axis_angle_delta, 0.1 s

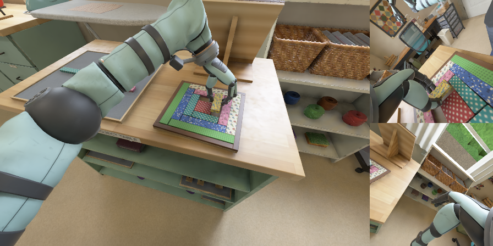R 405 -335 984, -1 10 -99, 82 -56 -7, 81, tips 13 -10 103, 18 89 104, 3 90 105. L 631 -97 825, 0 0 -100, 33 94 0, 20, tips 13 -23 104, 17 -55 105, 3 -56 105. Base. Camera 326 -2 1090, 64 0 -77, 0 -100 0

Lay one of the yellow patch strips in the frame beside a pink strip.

right position: 0.0 0.0 0.0; rotation: -0.97 0.10 0.22 0.1
left position: 0.0 -0.3 -0.2; rotation: -0.21 -0.44 -0.87 0.7; gripper: 0.5; thumb: 0.1 -1.0 -0.3; index: 0.0 0.6 -0.2; middle: 0.0 0.3 -0.1
base: 0.0 0.0 0.0
